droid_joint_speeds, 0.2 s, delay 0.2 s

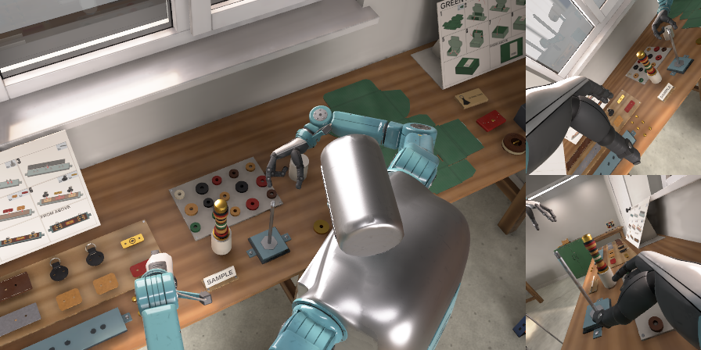R joints 15 56 -19 92 131 -68 -20, 386 -236 134, -47 78 -41, 84 54 6, 43, tips 16 7 124, 16 87 125, 7 44 74. L joints 9 107 20 129 117 -57 -2, 383 271 354, 0 0 -100, -71 70 0, 96, tips 15 12 123, 21 -106 124, 4 -106 125. Torso joints 280. Base. Camera -52 675 1558, 29 -51 -81, -84 -54 4

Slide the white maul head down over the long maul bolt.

[0.35, 0.19, -0.13, -0.21, -0.23, -0.29, -0.40, 0.55, 0.000, 0.000, 0.000, 0.000, 0.000, 0.000, 0.000, 0.000, 0.000, 0.02, 0.00, 0.01, 0.00, 0.01, -0.02, 0.00, 0.00, 0.000, 0.000, 0.000, 0.000, 0.000, 0.000, 0.000, 0.000, 0.000, -0.005, 0.000, 0.000, 0.00]
